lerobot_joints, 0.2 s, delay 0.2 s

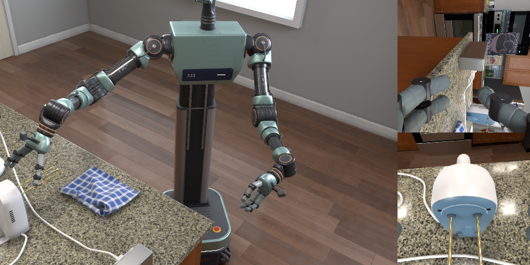R joints 29 56 73 27 -70 122, 590 -725 1129, 49 -51 -71, -73 -69 0, 126, tips 0 -75 146, 12 74 147, -12 74 147. L joints 36 -1 55 72 -58 98, 727 38 1036, 53 -81 -24, 10 -22 97, 28, tips 0 23 145, 12 -22 146, -12 -22 146. Torso joints 808. Camera 1742 -362 2061, -81 17 -56, 17 98 6
{"right_j1.pos": 28.8, "right_j2.pos": 56.0, "right_j3.pos": 73.1, "right_j4.pos": 26.6, "right_j5.pos": -69.6, "right_j6.pos": 122.2, "right_grip.pos": 100, "right_thumb_x.pos": 0.0, "right_thumb_y.pos": -74.7, "right_thumb_z.pos": 145.9, "right_index_x.pos": 11.5, "right_index_y.pos": 74.1, "right_index_z.pos": 146.9, "right_middle_x.pos": -11.5, "right_middle_y.pos": 74.1, "right_middle_z.pos": 146.9, "left_j1.pos": 36.2, "left_j2.pos": -0.8, "left_j3.pos": 55.2, "left_j4.pos": 72.1, "left_j5.pos": -57.9, "left_j6.pos": 98.4, "left_grip.pos": 22, "left_thumb_x.pos": 0.0, "left_thumb_y.pos": 23.0, "left_thumb_z.pos": 145.4, "left_index_x.pos": 11.5, "left_index_y.pos": -22.1, "left_index_z.pos": 146.5, "left_middle_x.pos": -11.5, "left_middle_y.pos": -22.2, "left_middle_z.pos": 146.4, "t1.pos": 808.3}

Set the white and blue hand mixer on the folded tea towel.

{"right_j1.pos": 38.1, "right_j2.pos": 48.6, "right_j3.pos": 56.3, "right_j4.pos": 19.3, "right_j5.pos": -60.9, "right_j6.pos": 114.9, "right_grip.pos": 100, "right_thumb_x.pos": 0.0, "right_thumb_y.pos": -75.6, "right_thumb_z.pos": 145.9, "right_index_x.pos": 11.5, "right_index_y.pos": 74.0, "right_index_z.pos": 147.0, "right_middle_x.pos": -11.5, "right_middle_y.pos": 74.3, "right_middle_z.pos": 147.0, "left_j1.pos": 36.2, "left_j2.pos": -0.8, "left_j3.pos": 55.2, "left_j4.pos": 72.1, "left_j5.pos": -57.9, "left_j6.pos": 98.4, "left_grip.pos": 22, "left_thumb_x.pos": 0.0, "left_thumb_y.pos": 22.9, "left_thumb_z.pos": 145.4, "left_index_x.pos": 11.5, "left_index_y.pos": -22.8, "left_index_z.pos": 146.1, "left_middle_x.pos": -11.5, "left_middle_y.pos": -22.8, "left_middle_z.pos": 146.5, "t1.pos": 808.3}
